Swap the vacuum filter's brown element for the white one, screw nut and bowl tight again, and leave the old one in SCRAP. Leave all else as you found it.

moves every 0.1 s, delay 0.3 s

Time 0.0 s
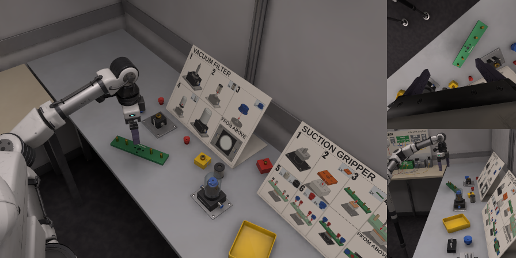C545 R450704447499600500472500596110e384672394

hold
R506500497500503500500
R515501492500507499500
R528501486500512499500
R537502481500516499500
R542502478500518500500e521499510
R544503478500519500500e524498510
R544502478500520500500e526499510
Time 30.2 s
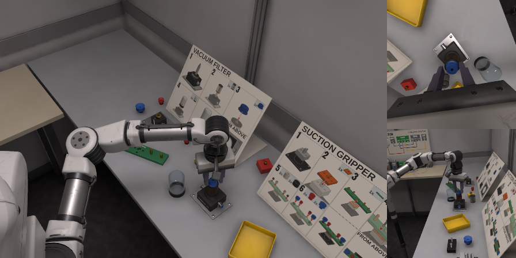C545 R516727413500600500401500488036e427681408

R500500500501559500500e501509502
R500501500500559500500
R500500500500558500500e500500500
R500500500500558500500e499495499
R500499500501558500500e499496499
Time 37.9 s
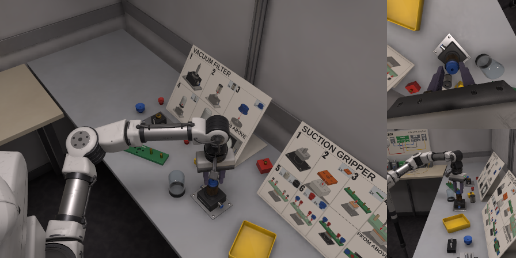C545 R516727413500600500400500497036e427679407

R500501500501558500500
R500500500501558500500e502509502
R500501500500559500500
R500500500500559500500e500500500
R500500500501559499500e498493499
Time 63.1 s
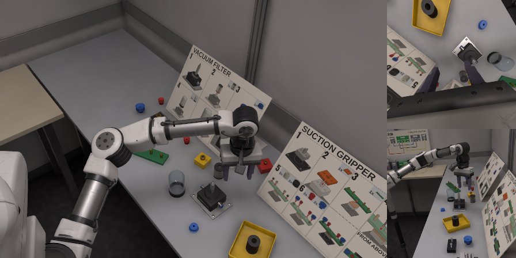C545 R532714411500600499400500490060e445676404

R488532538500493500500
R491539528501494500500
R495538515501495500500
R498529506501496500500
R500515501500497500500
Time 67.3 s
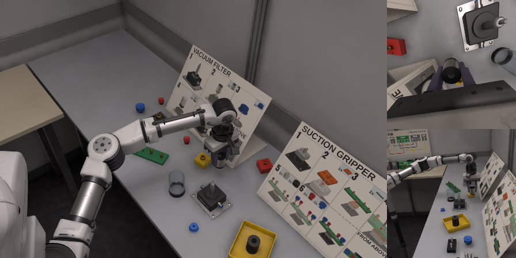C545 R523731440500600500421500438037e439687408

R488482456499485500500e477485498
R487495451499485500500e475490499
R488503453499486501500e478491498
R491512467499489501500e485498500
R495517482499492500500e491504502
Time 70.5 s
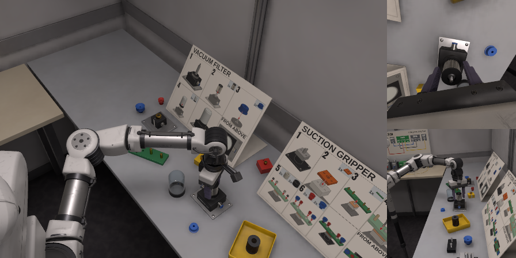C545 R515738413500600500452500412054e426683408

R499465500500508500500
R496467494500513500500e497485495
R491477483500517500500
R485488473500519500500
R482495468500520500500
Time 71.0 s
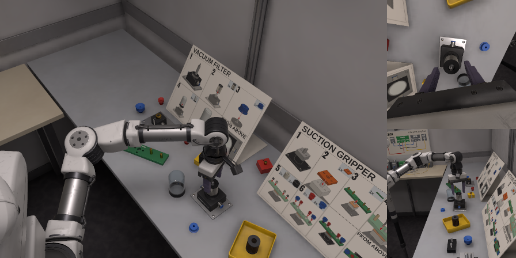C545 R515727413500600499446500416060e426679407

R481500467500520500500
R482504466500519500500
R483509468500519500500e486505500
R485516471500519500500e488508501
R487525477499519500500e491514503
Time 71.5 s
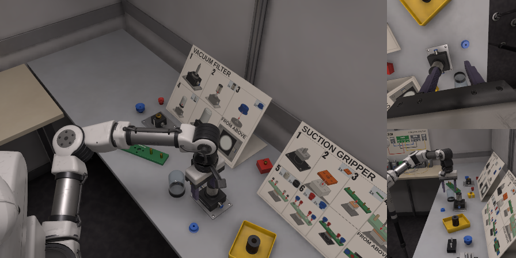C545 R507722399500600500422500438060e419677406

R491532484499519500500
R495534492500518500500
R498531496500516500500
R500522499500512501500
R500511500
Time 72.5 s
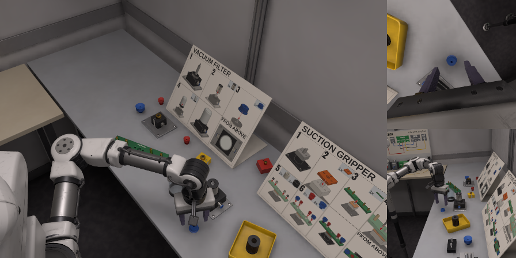C545 R501741387500600500402500480060e414689409

hold
R500507501500496500484
R500515501500492500500
R499523501500489500500e498506501
R499525501500488500500e498506501
R500521501500492500500
R500515500
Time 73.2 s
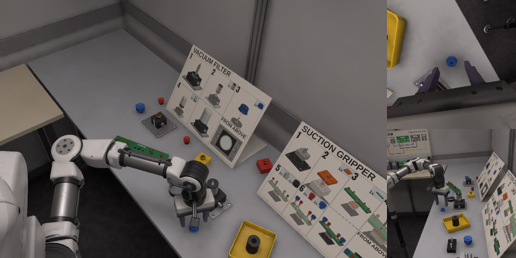C545 R501745387500600500404500473060e414690409

R500508500
R500503500
hold
R500500500500500500460
R500500500500500500460
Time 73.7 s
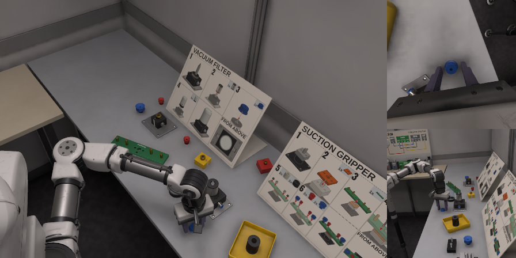C545 R500753387500600500407500464044e413693410

R500500500500500500460
hold
R500500500500500500460
hold
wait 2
R500491500500498500500
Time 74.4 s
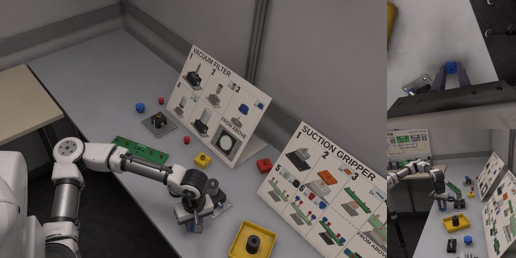C545 R501753387500600500407500464025e413693410

R500480500500496500500
R500466500500490500500
R500457500500485500500e500473494
R500450501500481500500
R502449503499480500500
R506452511499480500500
R512459521499480500500
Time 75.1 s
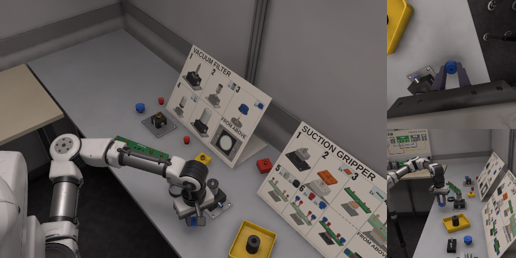C545 R501741387500600500412500453025e413687408

R519472532500480500500e516481495
R524485540500480501500
R526496544501480500500
R525503543501480500500
R518512533501483500500
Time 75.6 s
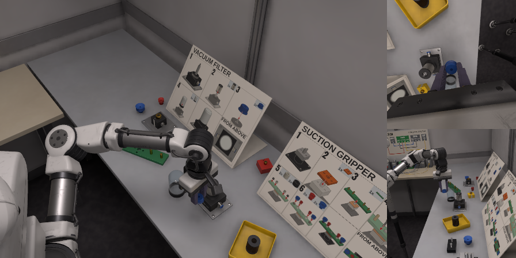C545 R505719395501600499433500425025e416675405

R511518520500487500500
R505515509
R502507503
R500501500501500500500
hold
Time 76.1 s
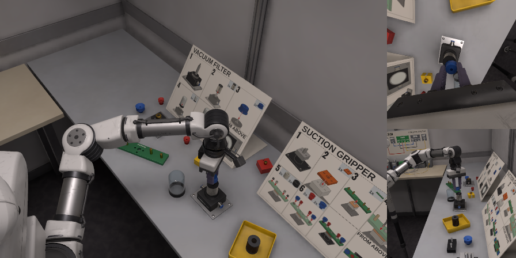C545 R515721412500600499459499409025e426675406

hold
R500504501
R499508501e498500500
R499511501
R499509500
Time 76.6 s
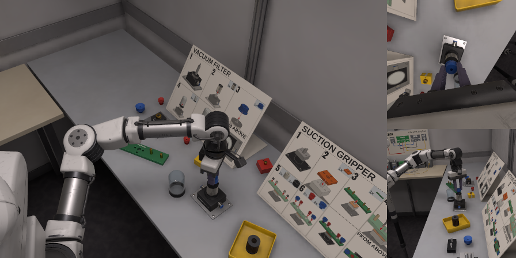C545 R516723413500600500461500408025e427676406

R500506500
hold
hold
R501502500500522500500
R501502501500544500500e501512504
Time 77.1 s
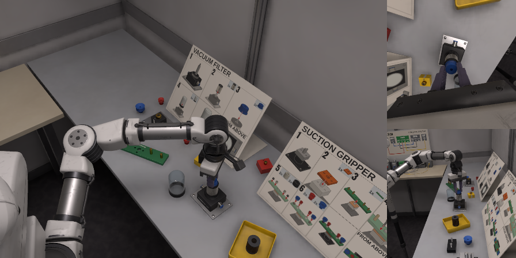C545 R515727413500600500461500408025e426677406

R501502501500556499500
R501502500500558499500e503513504
R501502500500558500500
R501502500501558500500e504512503
R501502500501558499500e503512503
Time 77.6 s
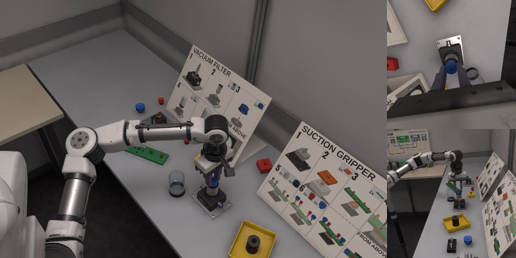C545 R515727413500600499417500444025e427680408

R501502500501559499500
R501502500500559499500e502510502
R501502499500559500500e502505501
R501502499500558500500e500495499
R501502499500558499500e498495499
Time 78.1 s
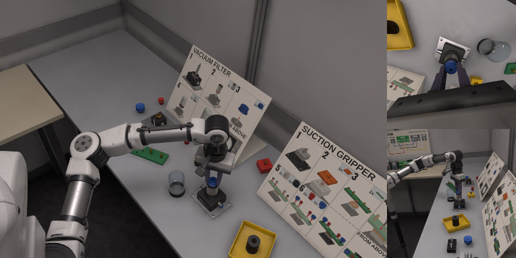C545 R516727413500600500408500539025e428686409

R500502499500558499500
R500502499500558499500e500509502
R500502499500559500500e500499500
R500502499501559500500e498495499
R500502499501558499500
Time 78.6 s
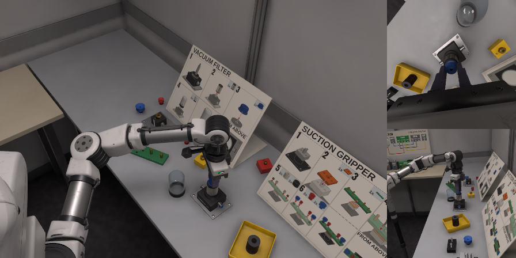C545 R516727413499600500483500599025e428686409

R500502499500558499500e501509502
R500502499500558500500e499500500
R499502499501558500500e496492498
R499502500501558500500
R499502500500558500500e499506501
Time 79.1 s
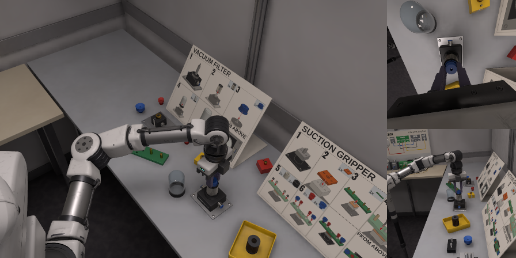C545 R516727413500600500574500567025e428688409

R499502500500558500500e500507502
R499501500500558499500e496495499
R499501500500558499500
R500501500500558500500e500505501
R500501500500558500500e501508502
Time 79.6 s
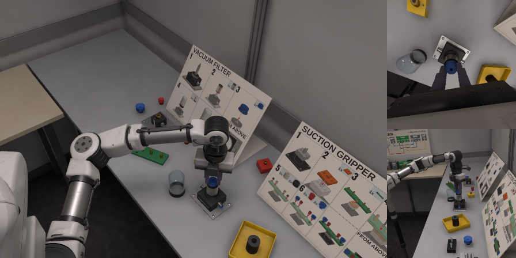C545 R515727413500600501597500474025e428687409

R500501500500554499511
R500501500500535500500
R500501500500515500500
hold
R500500500500497499500
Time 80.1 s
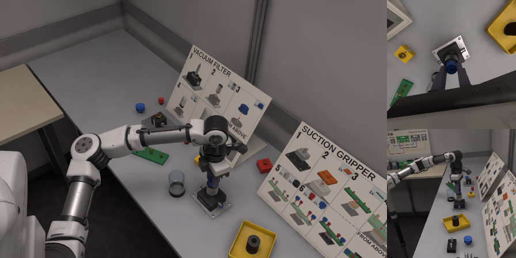C545 R515727413500600500534500406025e428689410

R500500501500478500500e499495499
R500499501500458500500
R501499500500445500500e499489498
R501498500500443500500e499486497
R500499500499443500500
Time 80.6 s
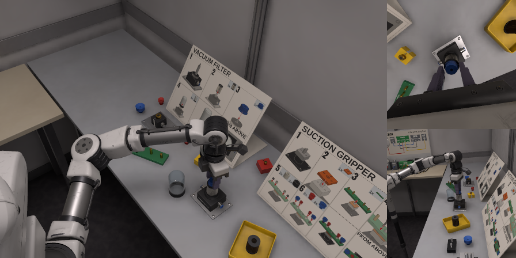C545 R515727413500600500545500411036e428690410

R500500500499444500500e498489497
R500500500499444500500
R500500500500444501500e501488497
R500500500500443500500e499488497
R501500499500443500500e499486496
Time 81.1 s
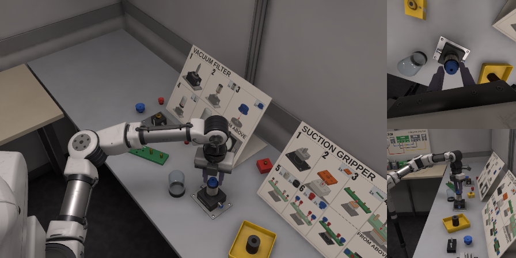C545 R516727413500600500599500488036e427684409

R500500500499443500500
R500500500499444500500e500488496
R500500500499444500500e499485495
R500499500500444500500e500492497
R500499500500443500500
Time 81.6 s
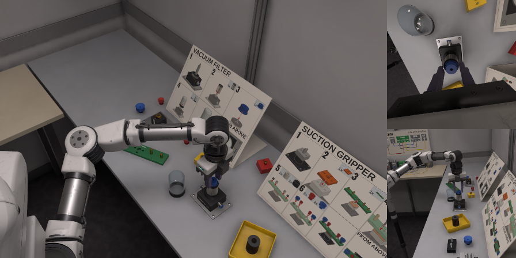C545 R516727413500600500565500576036e427678407

R500500500499443500500
R500500500499443500500e500505502
R500500500499444500500
R500501500499444500500
R500500500499443501500e500500500
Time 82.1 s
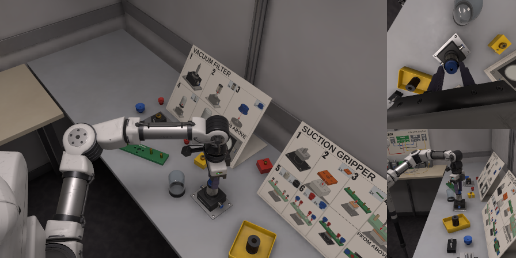C545 R516727413500600500473500596036e426674405

R500500500499443500500
R500500500500444500500
R499500500500444501500e500501500
R500500499499447500500
R501501500499465500500
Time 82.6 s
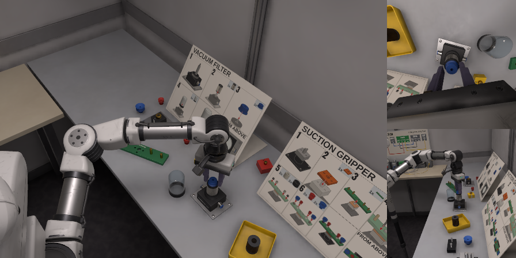C545 R516727413500600499405500530036e426675406

R500500500500485500500
hold
R500500500500500500464
hold
hold
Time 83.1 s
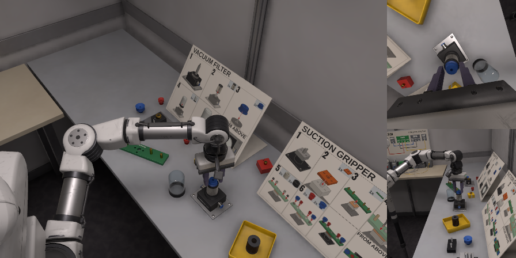C545 R516727413500600500404500471036e426675406

hold
hold
hold
R500500500500504500500
R500500500500522500500
R500500500500542499500
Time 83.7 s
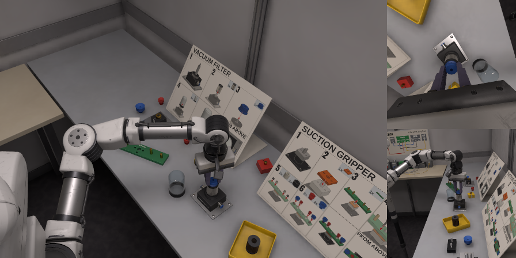C545 R515727413500600500404500471025e426675406

R500500500500554499500e502514505
R500500500501556499500
R500500500501557499500e501510503
R500500500501557499500
R500500500500557500500e502511503
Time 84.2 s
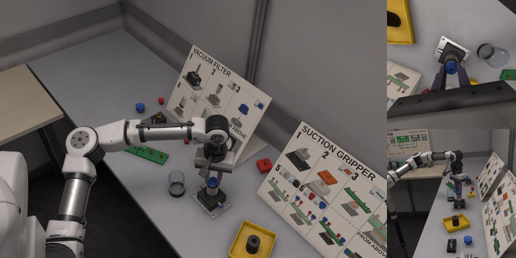C545 R515727413499600499404500528025e427679407

R500500500500556500500
R500500500500556499500e500508502
R500500500500557499500
R500500500500557499500e500505501
R500500500501557500500e499495499
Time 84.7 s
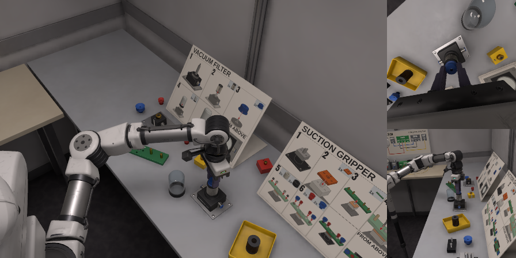C545 R515727413499600500470500595025e428685409

R500500500501556499500e498495499
R500500500501556499500
R500500500501557499500e502509502
R500500500501557500500e499499500
R500500500501557499500e497491498
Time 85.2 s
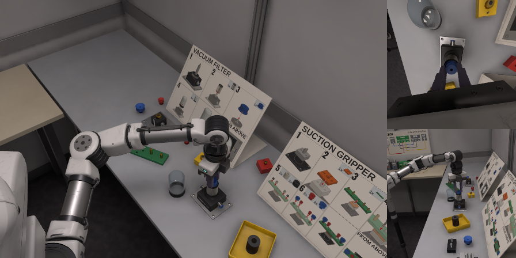C545 R515727413500600500562500578025e428686409

R500500500501556499500
R500500500501556499500e499505501
R500500500501557499500
R500500500500557499500e498498500
R500500500500557499500e498494499
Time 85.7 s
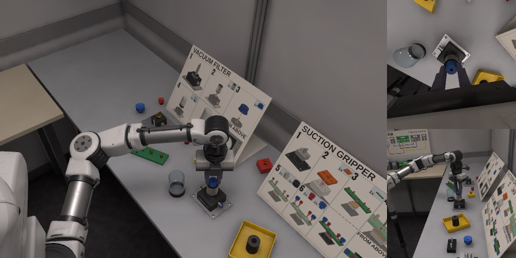C545 R515727413500600500600500491025e428686409

R500500500500556499500
R500500500500553500500e501507501
R500500500500535500500
hold
hold
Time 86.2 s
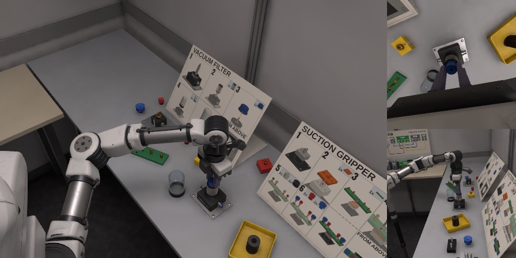C545 R516727413500600500548500412025e428687409

hold
R500500500500500500511
hold
hold
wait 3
R500500500500488500500
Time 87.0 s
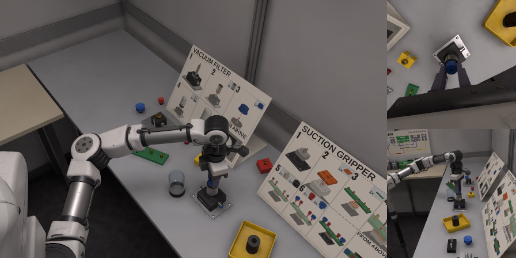C545 R516727413500600500528500404028e428688409

R500500500500468500500e498494499
R500500500500451500500
R500500500500444500500e499490498
R500500500499443500500e497488497
R500500500500443500500
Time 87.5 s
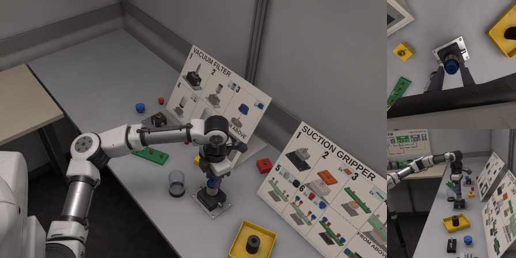C545 R516727413500600500554500416036e428688409

R500500500500444500500e499488497
R500500500500444500500
R500499500499444500500e499487496
R500500500499443500500
R500500500499443500500e500485495
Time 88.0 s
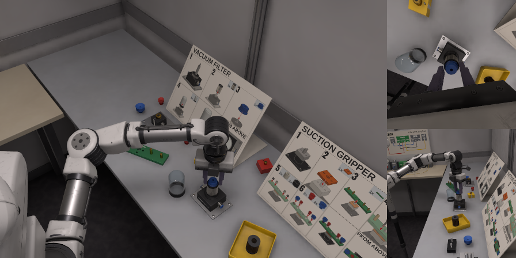C545 R516727413500600501600500498036e427682408

R500500500499443500500
R500499500500444500500
R500500500500444501500e501500500
R500500500499444500500
R500500500499443500500
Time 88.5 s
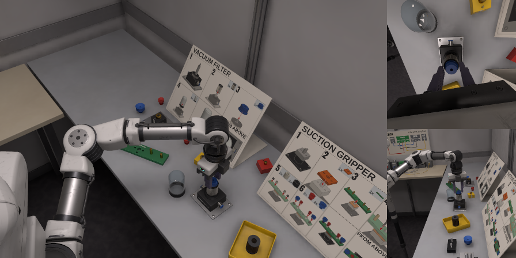C545 R516727413500600500557500582036e426676406

R500500500499443500500e500502501
R500500500499443500500
R500501500499444500500e501505502
R500500500500444501500
R500500499500444501500
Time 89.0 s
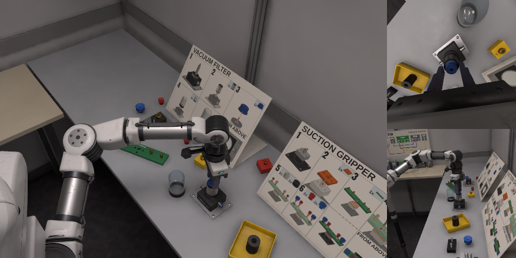C545 R516727413500600500463500593036e426675406

R500500500500443500500e500500500
R500500500499443500500
R500500500499443500500
R500499500500455500500
R500500500500476500500
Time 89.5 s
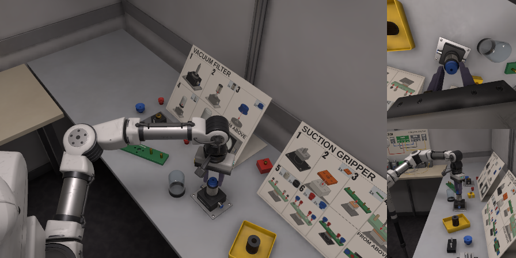C545 R516727413500600500402500521036e426675406

R500500500
hold
R500500500500501500464
hold
hold
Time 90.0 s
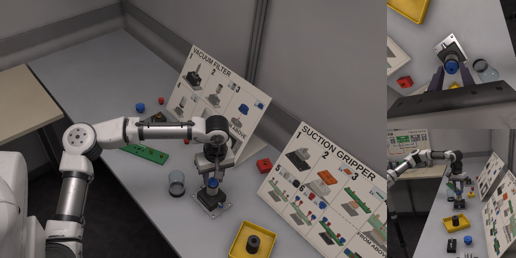C545 R516727413500600500404500471036e426674405

hold
hold
hold
R500500500500511499500
R500500500500532499500e500507503
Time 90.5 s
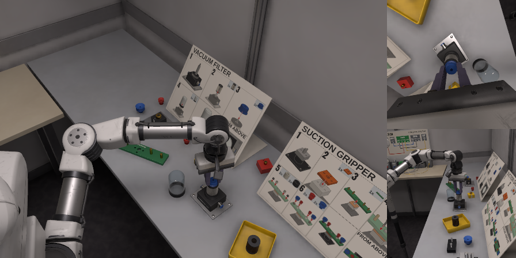C545 R515727413500600500404500471025e426674405

R500500500500549500500
R500500500501556499500e501514505
R500500500501557499500
R500500500500557499500e501511503
R500500500500556500500
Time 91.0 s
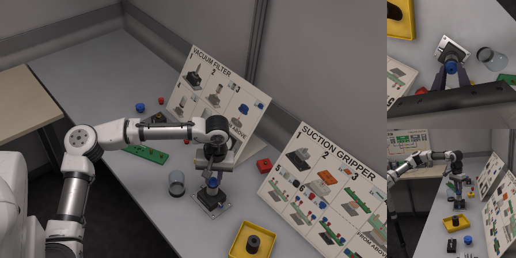C545 R515727413499600499402499518025e427676406

R500500500500556500500e502511503
R500500500501557499500
R500500500501557499500e502511503
R500500500500557500500e502509502
R500500500500556500500
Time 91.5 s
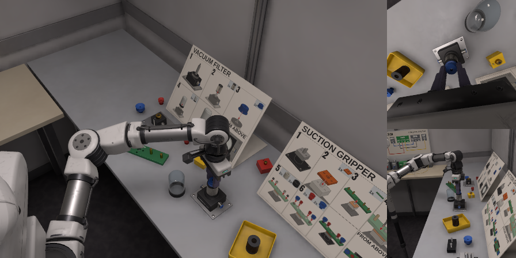C545 R515727413499600500460500592025e427683408

R500500500501556500500e500501500
R500500500501557499500e498494499
R500500500501557499500e498495499
R500500500501557499500
R500500500501557499500e502509502
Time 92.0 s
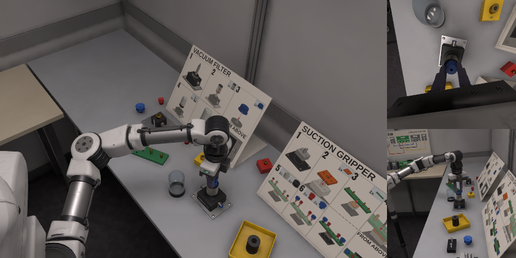C545 R515727413499600500554500584025e428687409

R500500500501557499500e499498500
R500500500501556499500e496491498
R500500500501556499500
R500500500500556499500e499506501
R500500500500557499500
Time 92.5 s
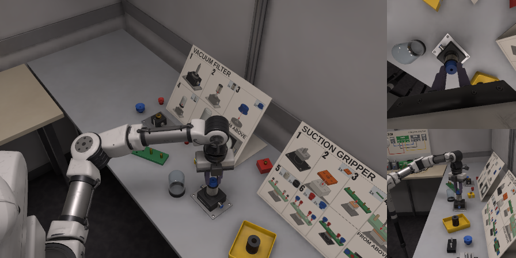C545 R515727413500600500600500501025e428688409

R500500500500557499500e501509502
R500500500500557499500
R500500500500545499500e500506501
R500500500500524499500
hold
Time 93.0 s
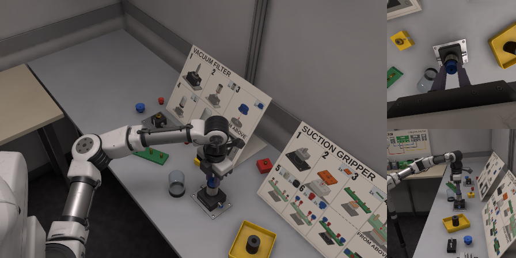C545 R516727413500600500556500417025e428689410

hold
hold
R500500500500500500511
hold
hold
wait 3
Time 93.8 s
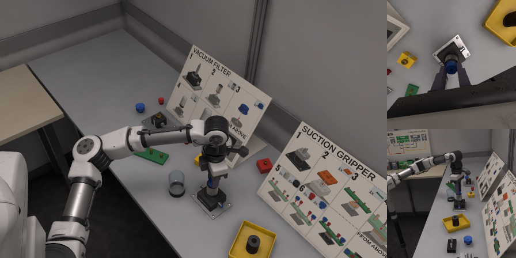C545 R516727413500600500528500404025e428691410

R500500500500488500500
R500500500500467500500e497489498
R500500500500451500500e496478496
R500500500500444500500e495476495
R500500500499443500500
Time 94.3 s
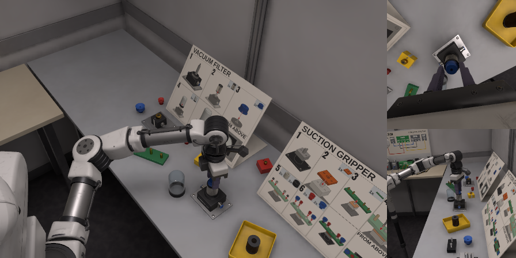C545 R515727413500600500533500406036e428691410

R500500500499443500500e498486496
R500499500499444500500
R500499500500444500500
R500500500500444500500
R500500500499443500500
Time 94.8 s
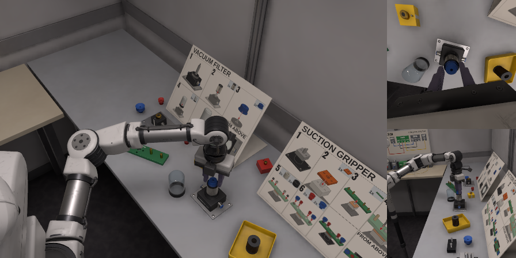C545 R516727413500600500595500469036e427682408

R500500500499443500500e500490497
R500500500499443501500
R500500500500444501500e501486495
R500500500500444500500
R500500500500444500500e500502501
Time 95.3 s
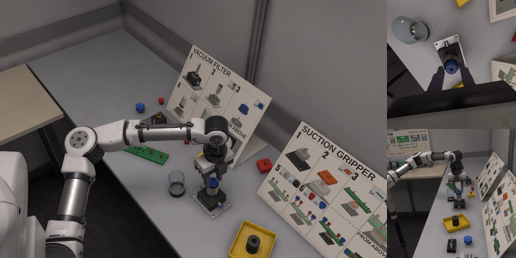C545 R515727413500600500578500562036e426678407

R500500500499443500500
R500500500499443500500
R500500500499443500500e500501500
R500500499499444500500
R500501500499444500500
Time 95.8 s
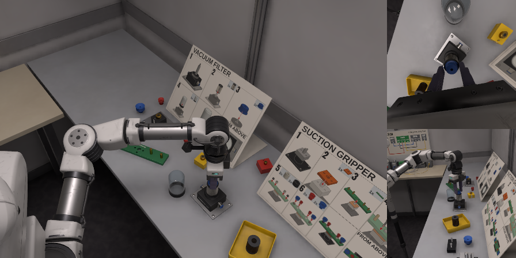C545 R516727413500600500492500600036e426676406

R500500500500443501500e499500500
R500499500500443501500
R500500500499443500500
R500500500499444500500e500505502
R500500500500455500500
